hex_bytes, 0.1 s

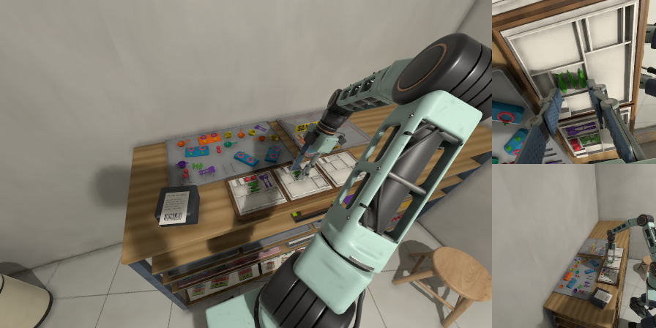R 204 551 521, -32 94 -12, 33 -1 -94, 42. Base. Camera 602, 0 70 71, 100 0 0

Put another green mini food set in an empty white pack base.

8008008008008008009C3800800800
